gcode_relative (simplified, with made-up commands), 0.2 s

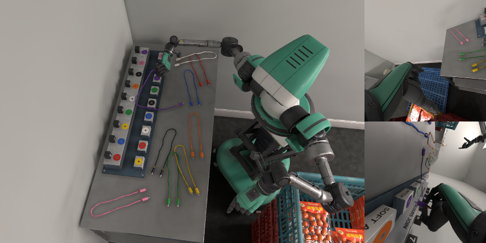R 429 -607 84, 89 -11 -45, 14 99 3, 2, tips 18 34 106, 18 58 108, 6 45 62, -11 43 56, -22 42 51. L 519 310 316, 0 0 -100, -100 0 0, 72, tips 15 12 123, 16 -105 124, 6 -43 74, -10 -40 66, -22 -39 60. Base. Camera 846 467 1412, -25 -45 -86, -86 51 -2

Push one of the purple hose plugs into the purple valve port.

T1 G91 G1 X3.7 Y-1.7 Z-6.6 A-1.6 B0.2 C0.0 S0.1
T2 G91 G1 X0.0 Y0.0 Z0.0 A0.0 B0.0 C0.0 S71.7
